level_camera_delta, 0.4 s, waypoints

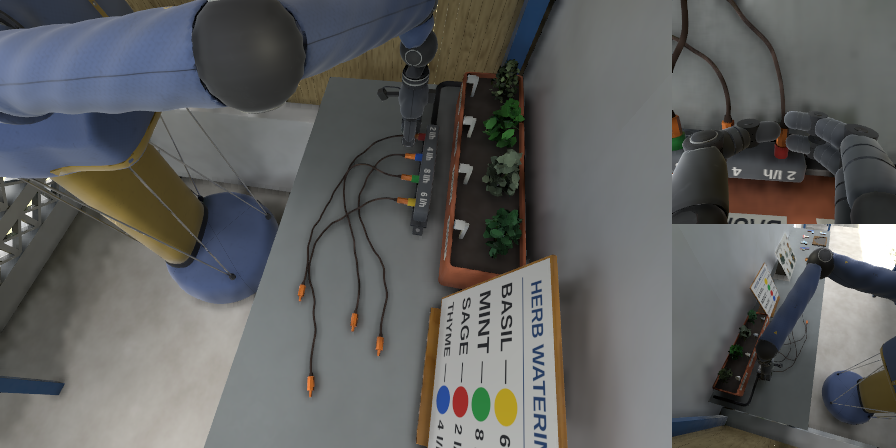R 126 745 662, 1 100 -1, 20 1 98, 5, tips 0 -16 159, 15 10 160, -15 13 160. Base. Camera 785, -9 88 47, 99 10 0

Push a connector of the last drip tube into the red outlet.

R499500500500500500505t500497500i500503500m500503500 B500500500
